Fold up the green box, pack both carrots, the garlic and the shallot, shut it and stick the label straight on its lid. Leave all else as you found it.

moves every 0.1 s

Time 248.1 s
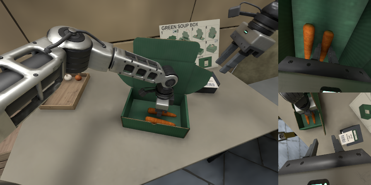C546 R571560339469595507520500598045e611512267 L524618331499600500519500598022e460533316 E511546

hold
L500501500500500500510
L500501500500500500509
hold
hold
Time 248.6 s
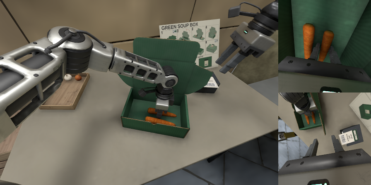C546 R571560339469595506520500598045e611512267 L524619331499600500519500598031e461533316 E511546

L500496500e500494500
Re500500500 L500476500e496482501
L499456500e491473501
L493448501e484467500
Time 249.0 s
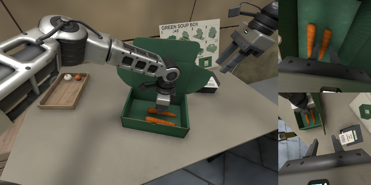C546 R571560339469595506520500598045e611512267 L524609331499600500519500598031e459526316 E511546

L484454501
L468470502
L453487502499501500523
L446497503500503501500
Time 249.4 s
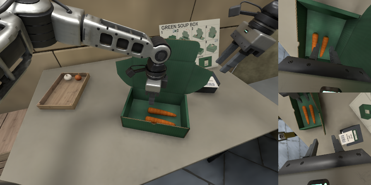C546 R571560339469595506520500598045e611512267 L510595332500600500520500598045e444517316 E511546

L445499503501505502500e452490493
L445500503502508502500
L445499503503510503500
L445500503504511504500
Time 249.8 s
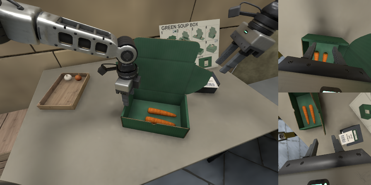C546 R571560339469595506520500598045e611512267 L486595333497600504531497595054e423514312 E511546

L446499505504511504500e459497482
L447501512503511504500e462499481
L450502520503511503500e468502482
L453503527503511503500
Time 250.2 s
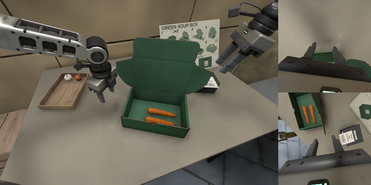C546 R571560339469595506520500598045e611512267 L463595338494599510547494588054e406514304 E511546

L455503531504511504500
L455505532504511504500e480516488
L456505532504511504500e482514488
L455504532504511504500e487508490
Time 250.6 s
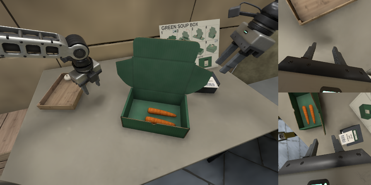C546 R571560339469595506520500598045e611512267 L444597352491598517561492579054e397519298 E511546

L456503533504512503500e490505492
L456504533503512503500
L456505532504511504500
L457504532504511504500
